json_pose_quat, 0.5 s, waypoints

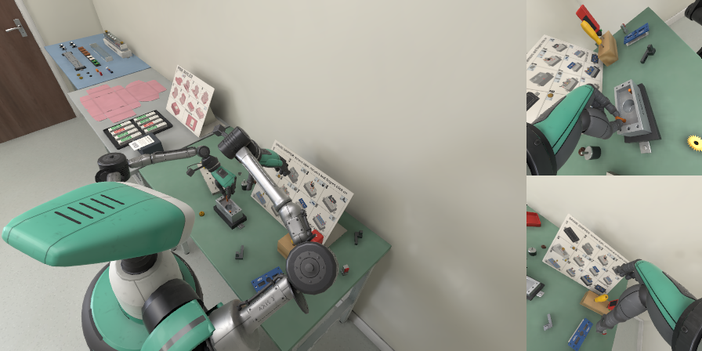R 429 39 415, 0 0 -100, 100 0 0, 96, tips 15 -12 123, 21 106 124, 4 106 125, -13 107 122, -28 104 102. L 443 312 90, 3 -4 -100, -27 96 -5, 0, tips 15 -36 124, 16 -55 126, 7 -45 66, -10 -42 58, -22 -41 53. Base. Camera 28 -443 1036, 45 55 -70, 77 -64 -1
{"right": {"position": [0.429, 0.039, 0.415], "rotation": [0.000, -0.707, -0.707, 0.001], "gripper": 0.096, "thumb": [0.015, -0.012, 0.123], "index": [0.021, 0.106, 0.124], "middle": [0.004, 0.106, 0.125], "ring": [-0.013, 0.107, 0.122], "little": [-0.028, 0.104, 0.102]}, "left": {"position": [0.443, 0.312, 0.090], "rotation": [0.013, -0.139, 0.990, -0.021], "gripper": 0.000, "thumb": [0.015, -0.036, 0.124], "index": [0.016, -0.055, 0.126], "middle": [0.007, -0.045, 0.066], "ring": [-0.010, -0.042, 0.058], "little": [-0.022, -0.041, 0.053]}, "base": [0.000, 0.000, 0.000]}

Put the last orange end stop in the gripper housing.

{"right": {"position": [0.429, 0.040, 0.415]}, "left": {"position": [0.443, 0.312, 0.087], "thumb": [0.016, -0.043, 0.122], "index": [0.017, -0.048, 0.124], "middle": [0.007, -0.044, 0.066], "ring": [-0.010, -0.041, 0.058], "little": [-0.021, -0.041, 0.053]}}
